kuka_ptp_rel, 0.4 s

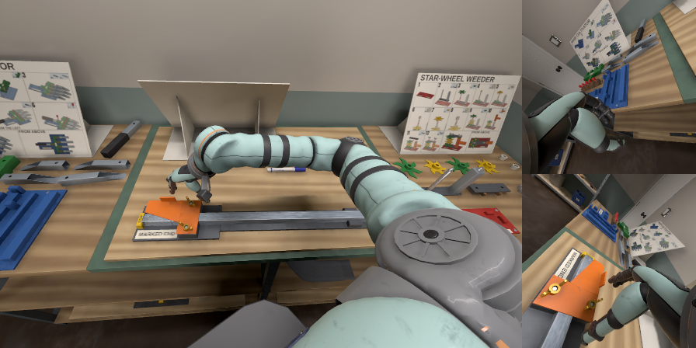R joints 55 49 -50 116 75 -82 56, 468 -83 101, 0 -1 -100, 77 64 -1, 81, tips 12 -10 103, 18 87 105, 3 89 105. L joints 22 80 -15 133 79 -95 92, 421 327 146, 0 0 -100, -98 -18 0, 32, tips 13 -17 105, 18 -61 106, 3 -62 106. Torso joints 266. Base. Head -33 44. Camera 114 -44 551, 53 -40 -75, -55 -84 6

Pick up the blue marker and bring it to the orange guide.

R: PTP_REL {A1 -5.71, A2 11.91, A3 4.11, A4 7.82, A5 -2.18, A6 -3.36, A7 15.82}
R: GRIP(53.5)
R: SET_thumb({thumb_x 0.1, thumb_y 11.8, thumb_z -0.9})
R: SET_index({index_x -0.1, index_y -12.9, index_z -0.7})
R: SET_middle({middle_x 0.0, middle_y -15.4, middle_z -0.1})
L: PTP_REL {A1 -0.05, A2 0.03, A3 0.04, A4 0.03, A5 -0.01, A6 0.03, A7 0.01}
